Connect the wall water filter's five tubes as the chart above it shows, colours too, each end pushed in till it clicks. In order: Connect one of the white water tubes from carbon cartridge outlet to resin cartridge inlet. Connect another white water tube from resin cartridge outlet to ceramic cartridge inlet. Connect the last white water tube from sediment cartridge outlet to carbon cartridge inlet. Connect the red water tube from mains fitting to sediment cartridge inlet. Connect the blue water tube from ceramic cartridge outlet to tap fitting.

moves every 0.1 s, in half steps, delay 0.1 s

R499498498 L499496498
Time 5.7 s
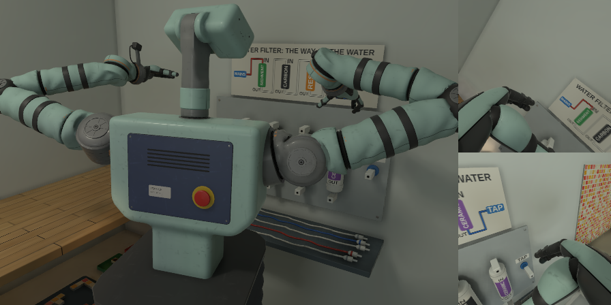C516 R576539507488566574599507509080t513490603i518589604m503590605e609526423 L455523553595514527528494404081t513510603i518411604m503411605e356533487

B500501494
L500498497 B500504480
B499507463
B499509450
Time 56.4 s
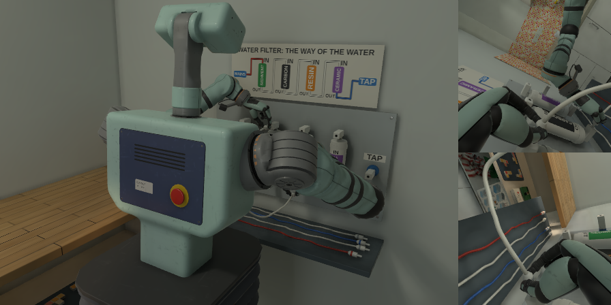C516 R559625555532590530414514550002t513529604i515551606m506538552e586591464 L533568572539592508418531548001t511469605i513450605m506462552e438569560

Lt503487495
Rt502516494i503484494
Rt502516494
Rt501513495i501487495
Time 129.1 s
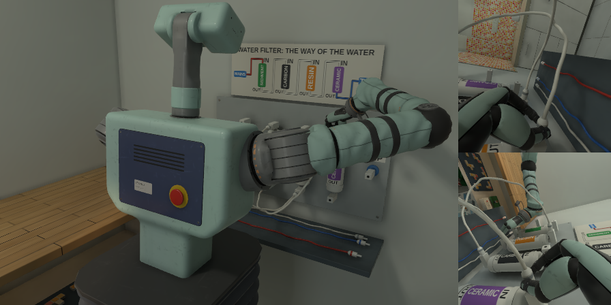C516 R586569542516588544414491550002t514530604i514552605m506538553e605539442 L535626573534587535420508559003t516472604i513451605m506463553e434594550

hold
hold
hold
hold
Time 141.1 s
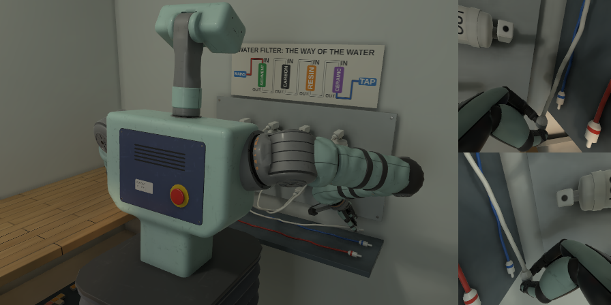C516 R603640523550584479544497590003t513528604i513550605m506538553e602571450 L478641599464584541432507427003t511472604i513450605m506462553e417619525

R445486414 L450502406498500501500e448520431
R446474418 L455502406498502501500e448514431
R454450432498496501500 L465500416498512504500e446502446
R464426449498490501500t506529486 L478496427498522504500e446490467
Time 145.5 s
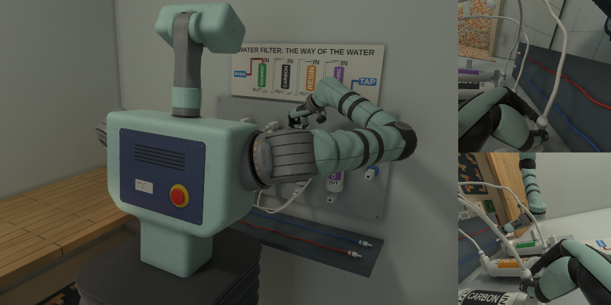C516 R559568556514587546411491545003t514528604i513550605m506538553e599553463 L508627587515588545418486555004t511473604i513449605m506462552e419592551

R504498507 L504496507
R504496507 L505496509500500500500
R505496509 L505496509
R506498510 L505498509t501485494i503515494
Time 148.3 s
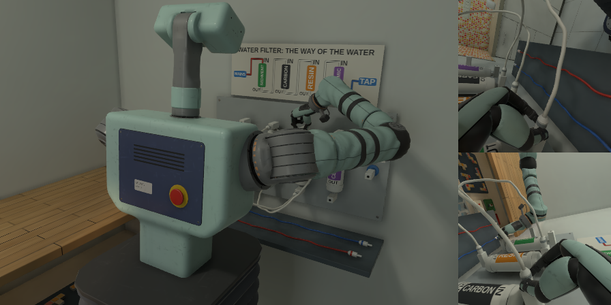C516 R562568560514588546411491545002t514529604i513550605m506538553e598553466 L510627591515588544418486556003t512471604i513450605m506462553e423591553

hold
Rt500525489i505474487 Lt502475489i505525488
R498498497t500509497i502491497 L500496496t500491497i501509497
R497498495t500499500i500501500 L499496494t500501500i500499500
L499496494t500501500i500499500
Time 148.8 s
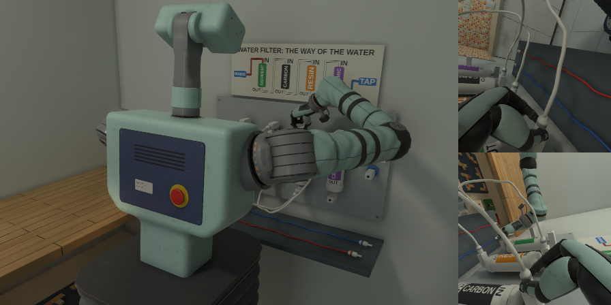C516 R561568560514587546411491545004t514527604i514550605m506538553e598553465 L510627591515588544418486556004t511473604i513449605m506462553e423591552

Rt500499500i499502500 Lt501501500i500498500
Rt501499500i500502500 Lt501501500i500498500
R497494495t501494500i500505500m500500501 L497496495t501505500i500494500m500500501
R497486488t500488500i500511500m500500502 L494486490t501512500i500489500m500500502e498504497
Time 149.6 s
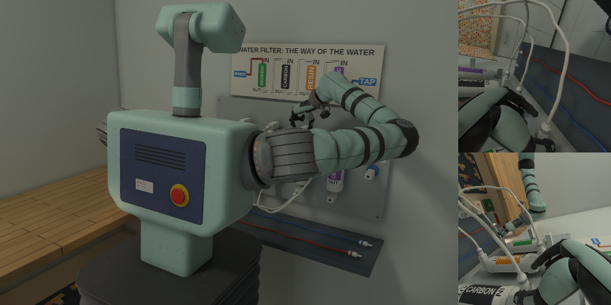C516 R562563552518587545414492550026t513512605i513566605m505536560e601549459 L506621586513588546415486551026t513488604i513434605m505464560e416590551

R530476432497532499500 L454490480501470497500
R540484426497534499500 L449498483502468496500
R550490423497534499500 L444506486502466496500m500500501
R556502421497536499500 L438514489501466497500
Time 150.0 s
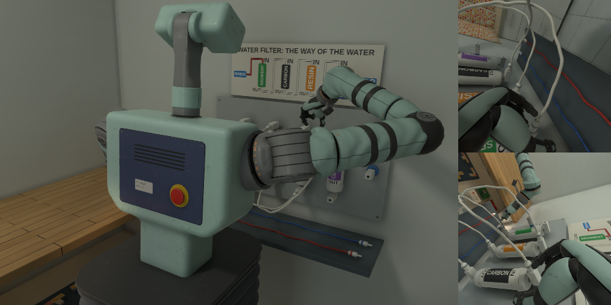C516 R571559536529588539429493570027t513512605i513567605m505537562e606542441 L494621583504587550405488528027t513488604i513434605m506463562e403591547

R559512422496536498500 L439520494502468499500
R556530428496536498500 L445522497502468499500
R551548436497536499500 L452522500503466498500
R545564446496534500500 L461522504503466498500
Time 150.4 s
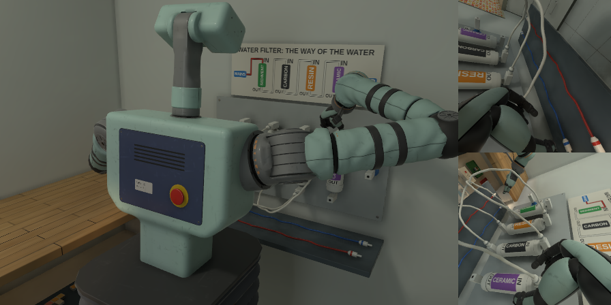C516 R583566520539588528451494587027t513512605i513567605m505537562e606539422 L482626582492586550401490503027t513488604i513434605m506463562e394594540

R541576455496534500500 L467522507502468496500
R534588467497532499500 L477522509501470497500
R525594476498530497500 L483522510502472499500e510532481
R519596482498528497500 L488520511504474500500
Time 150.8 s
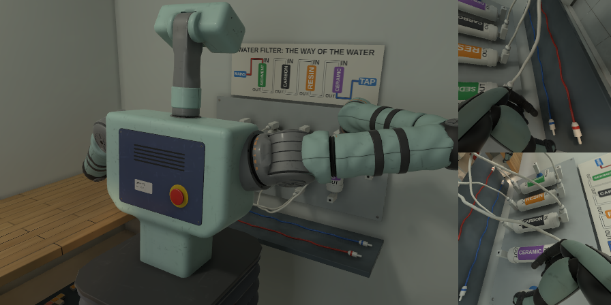C516 R591585512545588516474496596027t513512605i513567605m505537562e606543415 L476632585483586548402492480027t513488604i513434605m506463562e393599536

R519596485499528498500 L490520510503474498500
R515596487497530499500 L493518511503472498500
R514598488497530499500 L493518508502470499500
R513596490499532498500e499568531 L495518507502470496500
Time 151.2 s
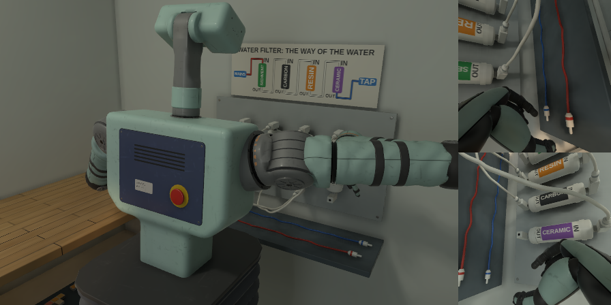C516 R595605509547588506493498600027t513512605i513567605m505537562e607552417 L474636587475585546408493462027t513488604i513434605m506463562e395604533

R510594494498536497500e498570536 L497518506503468498500
R506588494498536497500 L498516504503466498500
R503580498498536497500 L498514504503466498500
R501572502498536497500 L499514503502466496500
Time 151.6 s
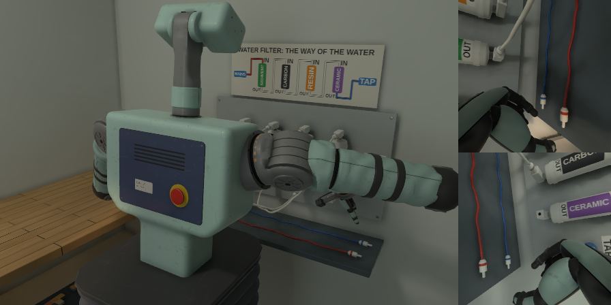C516 R598627508548587490523499597027t513512605i513567605m505537562e606571425 L473641589465585539422496438027t513488604i513434605m506463562e403612528

R500566504497536499500 L503514505502466496500
R503562510497536499500 L505516509503466498500
R507558517498534497500 L508520514503468498500
R511554524498524497500 L513528518503478498500
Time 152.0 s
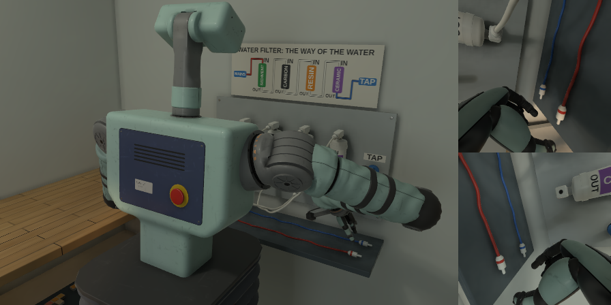C516 R599640509544587478545500589027t513512605i513567605m505537562e602582432 L474645590459586531438499421027t513488604i513434605m506463562e411617526

R513552527499514498500e479530540 L516530523502486499500
R512540525500508500500 L514526524
R509524520 L511520519
R504510511 L505510509
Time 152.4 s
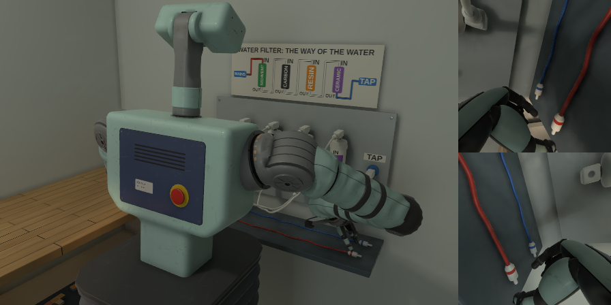C516 R602652515542586472555500584027t513512605i513567605m505537562e597590441 L478652596456586528446499416027t513488604i513434605m506463562e419617527

L501500502502500499500
L499496498
hold
R499500498t500503500i500497500 L499498498t500497500i500503500
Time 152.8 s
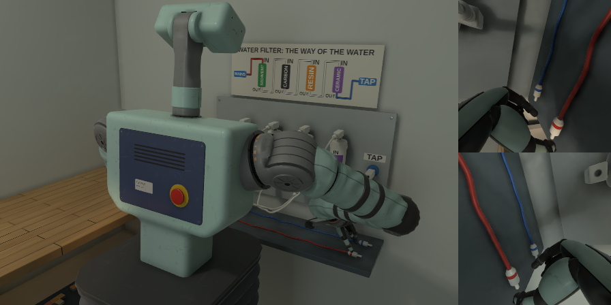C516 R602652515543586472554500584027t513512605i513567605m505537562e597590441 L478652596457586528446500416027t513488604i513434605m506463562e420617528

R499508498t500506500i500495500 L499508498t500495500i500505500
R499516498 L499518498t500495500
R499522498t499505500i499495500 L499522498t500496500i500505500
R497522499500498500500t499504500i499495500 L497520499t500496500i500505500
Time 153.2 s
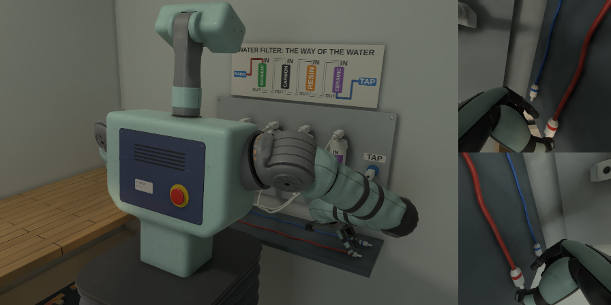C516 R602655515543586472554500584020t513517605i513563605m505537562e596591441 L478655596457586528446500416021t513484604i513438605m506463562e420618527

R497516499t500504500i500495500 L499516498t500496500
R499510498t500504500i500494500 L499512498t500496500i500505500
R499504498t500504500i500494500 Lt500496500i500505500
Rt500505500i500494500 Lt500496500i500505500
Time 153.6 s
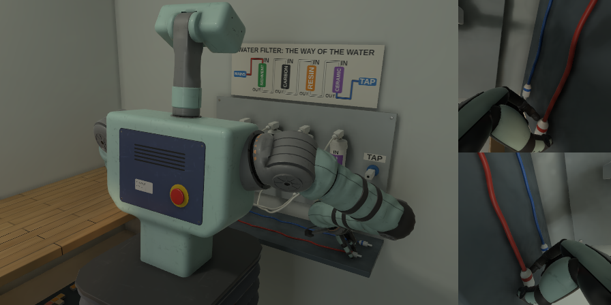C516 R602659515543586472554500584013t513521605i513557606m505537562e595593442 L478659596457586528446500416014t513480604i513443605m506463562e420618527

Rt500505500i501494500 Lt500496500i500505500
Rt500505500i501494500m500500501 Lt499496500i500505500
Rt500505500i501494500 Lt499496500i500505500
Rt500505498i500494498 Lt500496500i501505500
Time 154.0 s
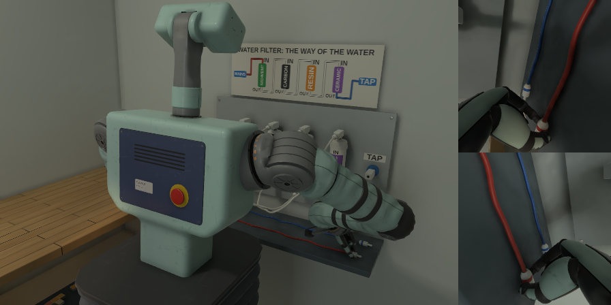C516 R602659515543586473554500584006t513526605i513551606m505537562e595593442 L478659596457586528446500416007t513476605i513449606m506463562e420618527

Rt502517494i503483493m500500498 Lt501494498i501506498
Rt503527488i505474486 Lt502483494i503517493m500500498
Rt503530486i505472484m500500497 Lt503473488i505526486m500500497
Rt504530486i505472484m500500497 Lt504471487i506527485
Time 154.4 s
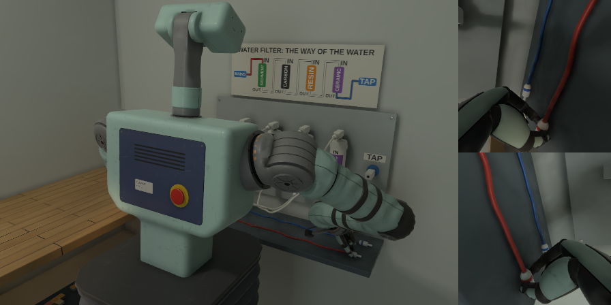C516 R602659515543586473554500584003t513527604i514549605m505537561e595593442 L478659596457586528446500416004t513474604i513451605m506463561e420618527

Lt504471486i506528484m500500497
Rm500500497 Lm500500497
R499494498 L499496498
R496482498 L499484494m500500497
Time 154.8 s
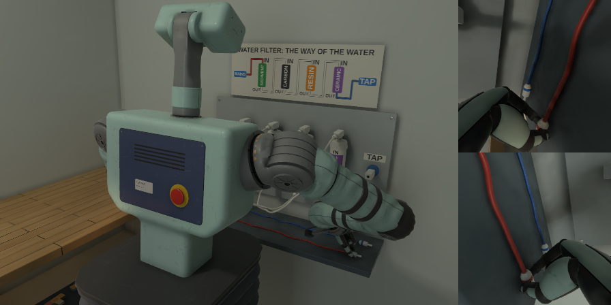C516 R602659515543586473554500584003t512527604i513549605m505537558e595593442 L478659596457586528446500416003t513473604i513451605m506463558e420618527

R492468493m500500498 L496468489e492498502
R479458484 L490454475500502500500
R466452473500496500500e512484481 L486446460498504501500m500500498
R448456458503486501500t505530485i506473485m500500498e518482467 L477444440499514503500
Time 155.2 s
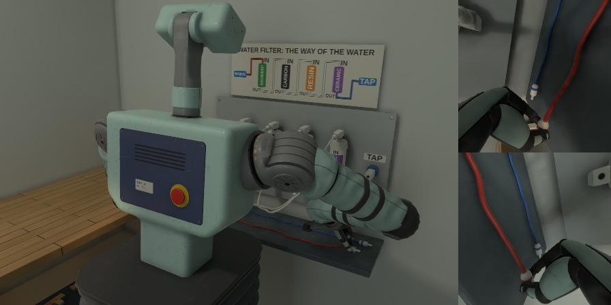C516 R599652513543586473553500585003t512527604i513549605m505537556e596592440 L477652592457586528445500417003t513473604i513451605m506463555e418618526

R433464444505476501500e517484453 L466448421498524504500
R423476438506472503500 L459458408498526504500t504472487m500499498
R417486437505472504500t504529486m500501498 L459466406498526504500
R408490445505472504500 L462474414496526505500e431488464
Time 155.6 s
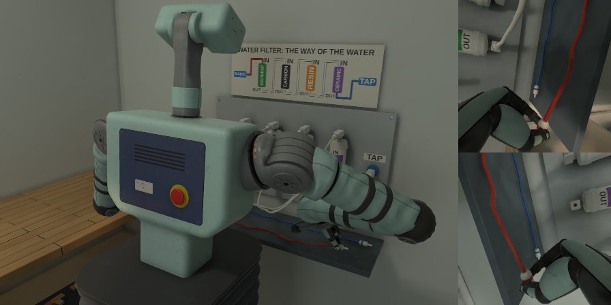C516 R584646502545588485537497593003t513527604i513549605m505537554e600588430 L469642575461585535431498427003t513473604i513452605m506462553e405620518

R403490459505472504500 L466478425496526505500
R398488476504472502500 L472482440496526505500
R397486490504474502500e475542521 L479486452497524502500
R395482503505478504500e468548537 L483486466497522502500
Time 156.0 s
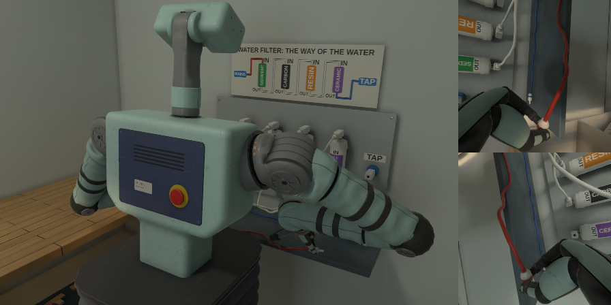C516 R563644495545589498516494598004t513527604i513549605m505538553e597593426 L463637560466585541418495443004t513473604i513452605m506462553e391616512

R397480513505478504500e459552545 L487488478497520502500
R399480521504480502500e448554551 L493490488497520502500
R399478526504480502500e441552557 L496490493498518504500
R402476531504480502500e438546561 L497490499499516503500
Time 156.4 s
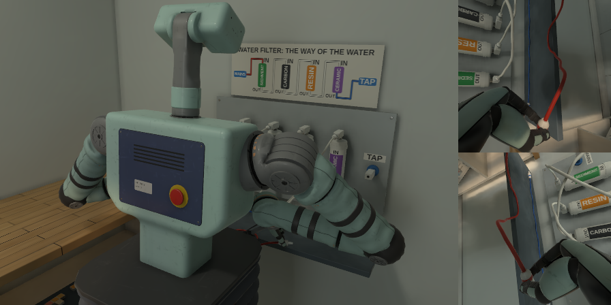C516 R537639500543590509499490600004t513527604i513549605m505538553e585607438 L461635556472585544410492458004t514473604i513452605m506462553e382609513

R404476535504482502500e435538563 L499490503498518501500
R406472538504482502500e436526565 L500490504497518502500
R407468540504480502500e439514566 L501488506498518501500
R412466539505478504500e444504567 L502486508498520501500
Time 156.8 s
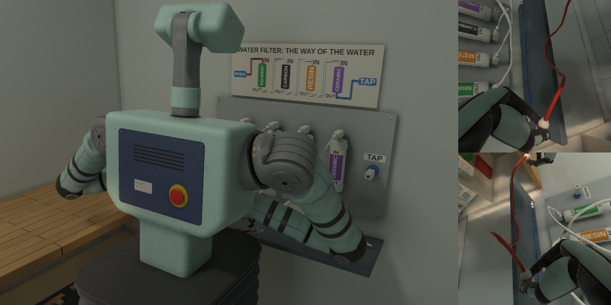C516 R519635508540590516487488598004t513527604i513549605m505538553e574613449 L461634557476585546406490469004t514473604i513452605m506462553e379604516

R414462543505478504500e451494570 L503482510498522501500
R419458547506476503500e455480574 L505480513498522504500
R425452550506474503500e464468574 L507478517498522504500
R433446552506474506500e473456573 L509476520497524502500
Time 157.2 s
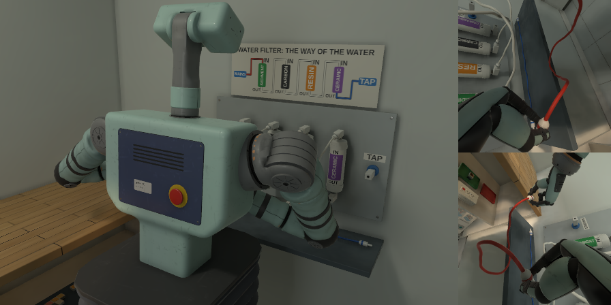C516 R498625520535590527468484593004t513527604i513549605m505538553e559611469 L462630561483586549402488487004t514473604i513452605m506462553e376595524

R440440556506472506500e483446570 L511472524497526502500
R452432560507472505500e494436566 L512468525498528504500
R464428562507472505500e506428559 L514464529499528503500
R483424566507470505500 L516460532498526501500
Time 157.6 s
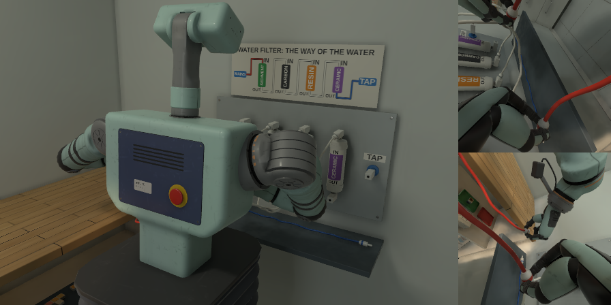C516 R487613532527589536452480586004t513527604i513549605m505538553e556602480 L465625566490586550401486505004t514473604i513452605m506462553e376588530

R495420568507470505500 L518458536497526502500
R510418568505472504500 L521456536497526502500
R521418569505474504500 L521454536498524501500
R532420567507476505500 L521454536499522503500
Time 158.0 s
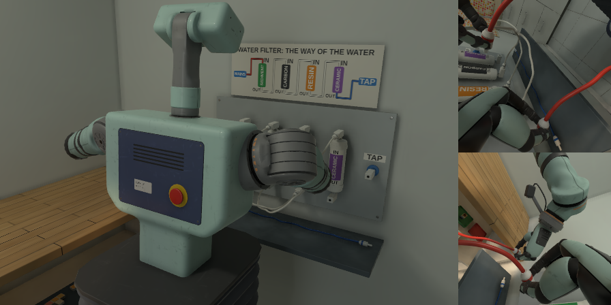C516 R486595550515589544434476571004t513527604i513549605m505538553e562582490 L470615576500587549405484527004t514473604i513452605m506462553e380577539

R540422565507476505500 L521456536499522503500
R544422564505476504500 L522456538499522503500
R548426567505476504500 L524456542497522502500t502472487
R550432570507478505500 L527458547498520501500
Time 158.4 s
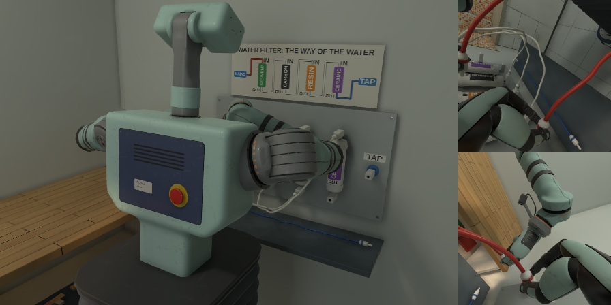C516 R495579565504587549423472557004t512527604i513549605m505538553e569569491 L475606585506588547411483543004t514473604i513452605m506462553e388573547

R548440571507482505500 L526462549499518503500
R544454564504490502500 L525470548
R537470555 L522476543
R527482542 L517482534502500499500
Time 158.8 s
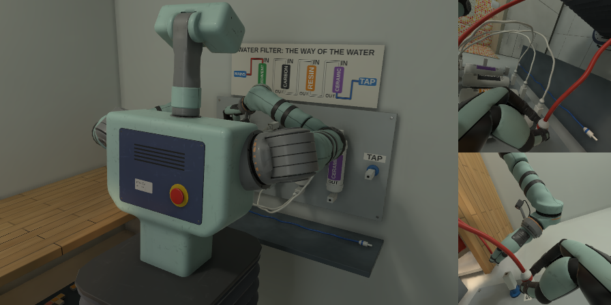C516 R503570579498586551419469549004t512527604i513549605m505538553e568563493 L480600595509589545415483551004t513473604i513452605m506462553e396572552

R519490528 L511488524
R511494512 L506492510
hold
hold
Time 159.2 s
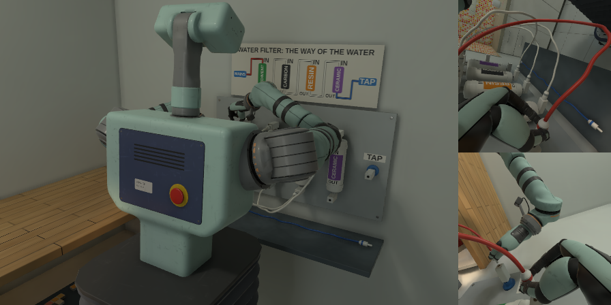C516 R507568585498586551419469549004t512527604i513549605m505538553e566560495 L482599600509589545415483551004t513473604i513452605m506462553e401571555

hold
R501498497
hold
hold
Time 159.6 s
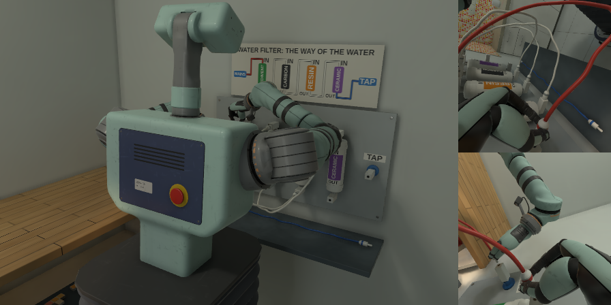C516 R507568585498586551419469549004t512527604i513549605m505538553e566560495 L482598600509588546415483550004t513473604i513452605m506462553e401571555

L502498496
hold
hold
Rt506530485
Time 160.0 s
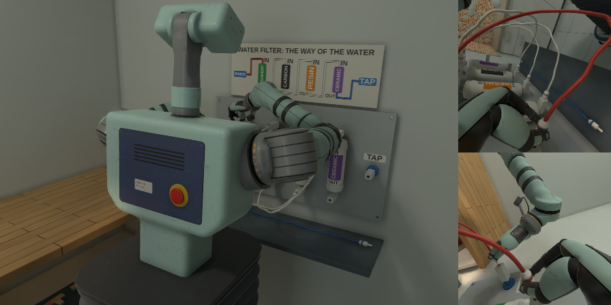C516 R507568585498586551419469549004t512527604i513549605m505538553e566560495 L482599600509588546415483550004t513473604i513452605m506462553e401572555

hold
hold
hold
hold
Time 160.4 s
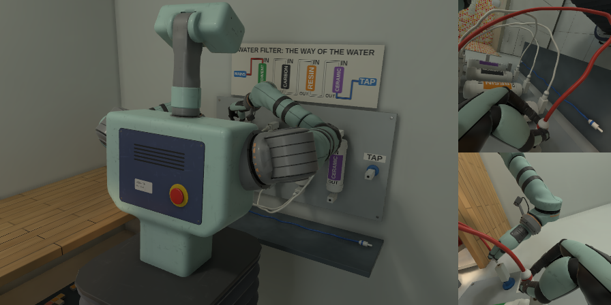C516 R507568585498586551419469549004t514527604i513549605m505538553e566560495 L482599600509588546415483550004t513473604i513452605m506462553e401572555

hold
hold
Rt503530485
hold
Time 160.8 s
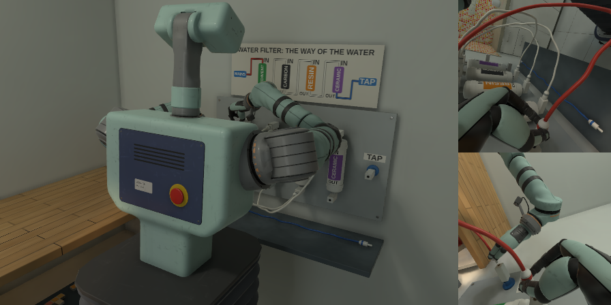C516 R507568585498586551419469549004t515527604i513549605m505538553e566560495 L482599600509588546415483550004t513473604i513452605m506462553e401572555

hold
hold
hold
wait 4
Rt502530486
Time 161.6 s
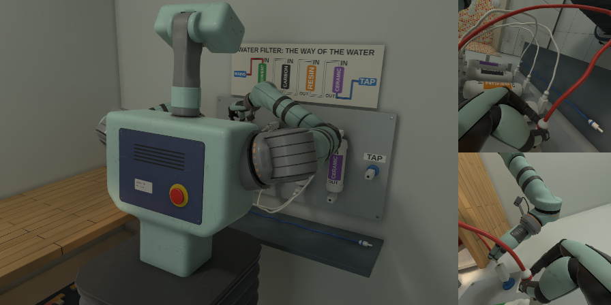C516 R507568585498586551419469549004t514527604i513549605m505538553e566560495 L482599600509588546415483550004t513473604i513452605m506462553e401572555

hold
hold
hold
hold
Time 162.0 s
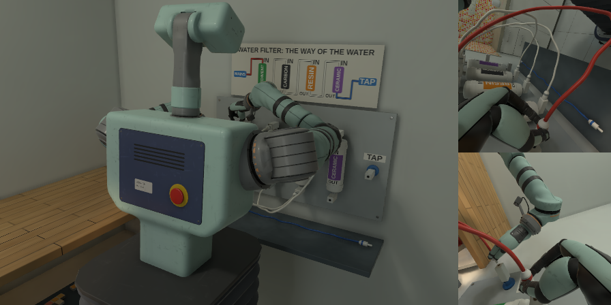C516 R507568585498586551419469549004t514527604i513549605m505538553e566560495 L482599600509588546415483550004t513473604i513452605m506462553e401572555

hold
hold
hold
hold
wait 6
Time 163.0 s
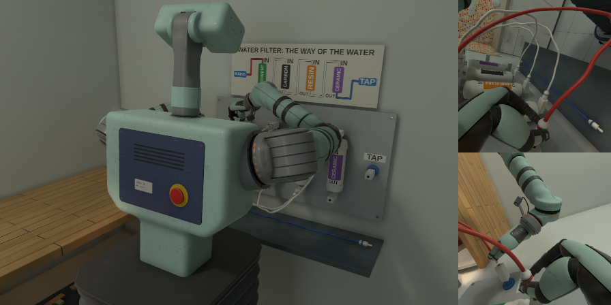C516 R507568585498586551419469549004t513527604i513549605m505538553e566560495 L482599600509588546415483550004t513473604i513452605m506462553e401572555

hold
hold
hold
hold
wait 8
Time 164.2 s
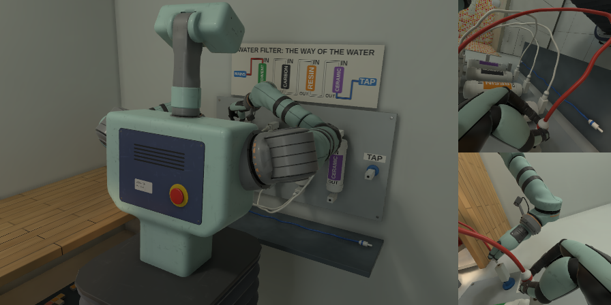C516 R507568585498586551419469549004t513527604i513549605m505538553e566560495 L482599600509588546415483550004t513473604i513452605m506462553e401572555

hold
hold
hold
Lt504472487
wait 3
